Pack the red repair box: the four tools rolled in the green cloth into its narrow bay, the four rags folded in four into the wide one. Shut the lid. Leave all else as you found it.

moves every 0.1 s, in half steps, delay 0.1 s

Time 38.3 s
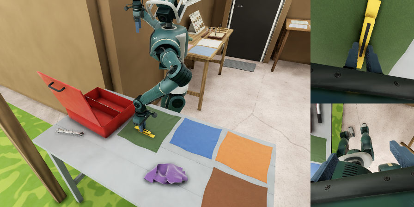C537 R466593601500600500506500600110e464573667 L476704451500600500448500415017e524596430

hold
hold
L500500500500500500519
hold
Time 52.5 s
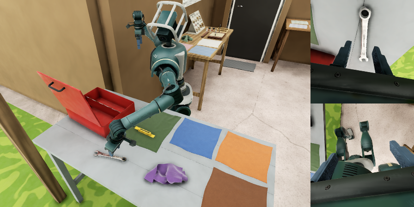C537 R466623601500600500506500600110e464603667 L441692403480597514456504410045e516623429

L485494507485484474500
L485492507485486474500
L489494504488488479500
hold
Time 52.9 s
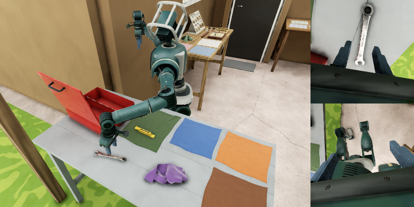C537 R466623601500600500506500600110e464603667 L438691404498600502467501406045e508629428

hold
hold
hold
L492534502500496500497
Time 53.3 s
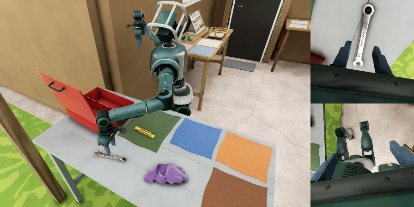C537 R466623601500600500506500600110e464603667 L437690404500600500469500405045e508629428

L484564505500494500500
L484570505500494500500
L488558503500494500500
L494538501
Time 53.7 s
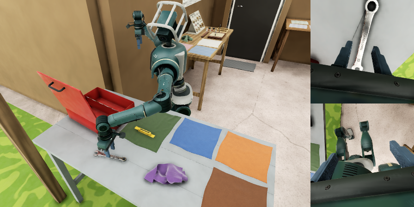C537 R466623601500600500506500600110e464603667 L435702405500600500472500404042e504634429

L498522501
L498514501500500500497
L500512500500500500497
L500508500
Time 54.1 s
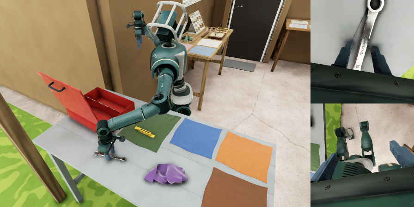C537 R466623601500600500506500600110e464603667 L434707405500600500473500404039e503636429

hold
L500502500
L500502500500500500461
hold
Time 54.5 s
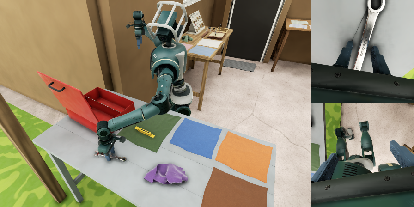C537 R466623601500600500506500600110e464603667 L434708405500600500473500404030e503636429

hold
hold
hold
hold
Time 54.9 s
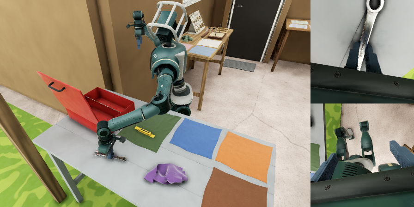C537 R466623601500600500506500600110e464603667 L434708405500600500473500404015e503636429

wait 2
L519464496
L540430497500504500500
L564432513501510502500
L579462539500516500500
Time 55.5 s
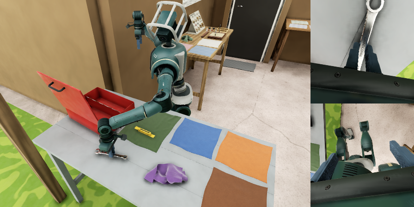C537 R466623601500600500506500600110e464603667 L440699405499600500471500404015e511625429

L582484556500518500500
L581492565500518500500
L572496573502514499500e561446524
L565498580502510499500e555458525
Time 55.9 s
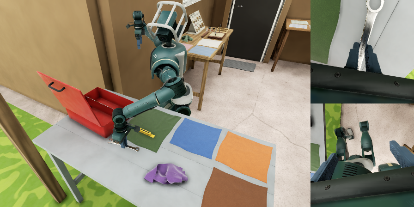C537 R466623601500600500506500600110e464603667 L457695417500600500459499409015e526609433

L560500585502508499500
L557500587500508500500
L555498588500508500500
L557500587500508500500
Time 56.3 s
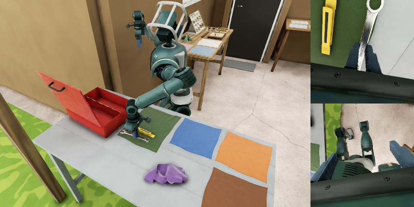C537 R466623601500600500506500600110e464603667 L470695436499600500453500412015e535601440

L557500587502508499500
L553506585502506499500e527480521
L540536562500504500500e498500501
L523566538500504500500e470518478
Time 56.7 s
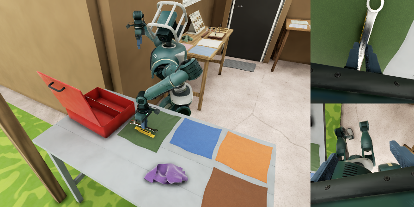C537 R466623601500600500506500600110e464603667 L481697454499600500449500414015e540596444

L510558517
L503532505
hold
L500502500
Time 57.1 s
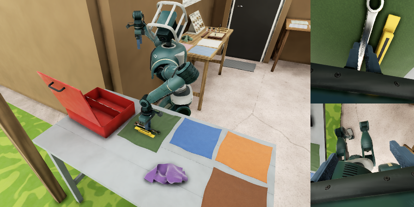C537 R466623601500600500506500600110e464603667 L483707457500600501448500415015e535600440

hold
hold
L502500499500500500510
hold
hold
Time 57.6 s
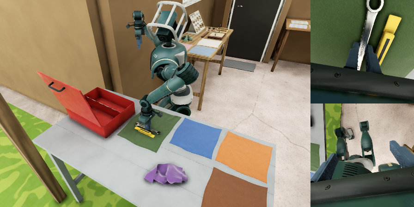C537 R466623601500600500506500600110e464603667 L484707457500600500448500415024e535600440

hold
L499494498
L498466497500498500500
L497436495500496500500
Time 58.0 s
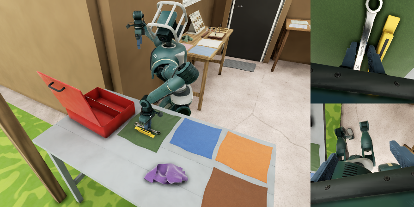C537 R466623601500600500506500600110e464603667 L483704457500600500448500414025e537598441

L496426486500488500500
L497434476500478500500
L496448470502472499500
L495458468502472499500
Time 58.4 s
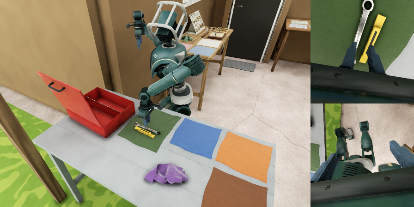C537 R466623601500600500506500600110e464603667 L483690452500600500461500408025e545593449

L497462467500472500500
L496464470500472500500
L499478482500482500500
L499492494
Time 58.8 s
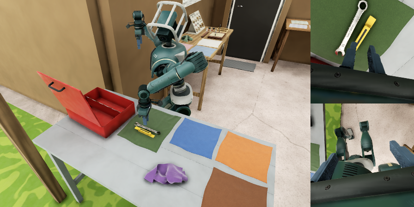C537 R466623601500600500506500600110e464603667 L482683446500600501478500402025e547591452

hold
hold
B500500502
B500500509
B500500518
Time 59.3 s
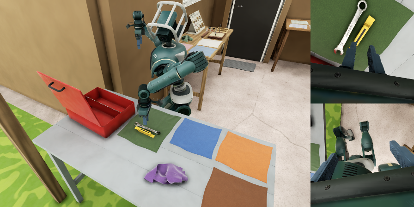C537 R466623600500600500505500600110e463603666 L483683446500600500479500402025e548591452

B500500528
B500500537
B500500545
B500500553
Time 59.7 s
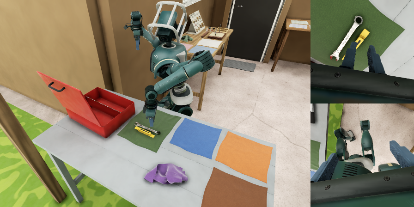C537 R462623594500600500494500600110e453603659 L496683442500600500490500401025e560591455

B500500560
B500500567
B500500572
B500500576
